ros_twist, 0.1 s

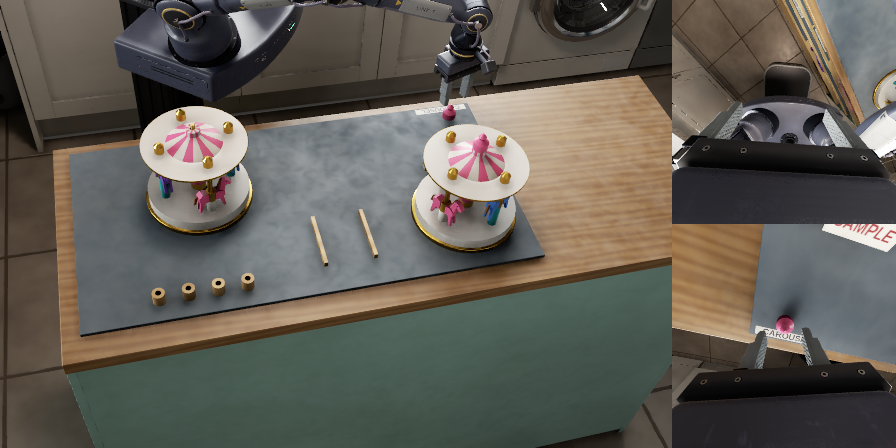R 623 -10 72, 0 0 -100, -53 -85 0, 46. L 304 56 423, 0 0 -100, 0 -100 0, 110. Base. Camera 919 -1418 1276, -24 60 -76, 90 42 6

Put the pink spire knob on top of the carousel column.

right_twist: {linear: {x: -0.010, y: -0.002, z: -0.069}, angular: {x: 0.00, y: 0.00, z: 0.04}}
right_gripper: {position: 0.046}
left_twist: {linear: {x: 0.000, y: 0.000, z: 0.000}, angular: {x: 0.00, y: 0.00, z: 0.00}}
left_gripper: {position: 0.110}
cmd_vel: {linear: {x: 0.000, y: 0.000}, angular: {z: 0.00}}
